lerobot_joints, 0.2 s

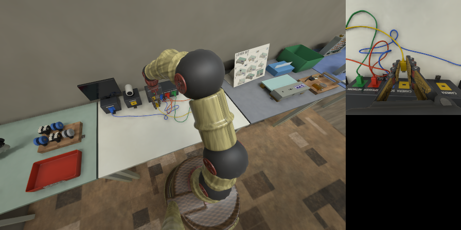R joints -18 15 20 92 -1 53 7, 579 174 78, -1 -2 -100, -19 98 -1, 18. Torso joints 71. Base. Camera 45 179 749, 53 -12 -84, -22 -98 0
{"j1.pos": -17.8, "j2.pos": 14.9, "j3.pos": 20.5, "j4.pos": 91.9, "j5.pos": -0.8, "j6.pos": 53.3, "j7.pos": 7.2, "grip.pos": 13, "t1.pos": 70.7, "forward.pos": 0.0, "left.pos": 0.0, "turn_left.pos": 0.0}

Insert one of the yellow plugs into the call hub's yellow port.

{"j1.pos": -17.9, "j2.pos": 19.4, "j3.pos": 19.9, "j4.pos": 87.5, "j5.pos": -0.3, "j6.pos": 53.5, "j7.pos": 10.9, "grip.pos": 6, "t1.pos": 70.7, "forward.pos": 0.1, "left.pos": 0.0, "turn_left.pos": 0.0}
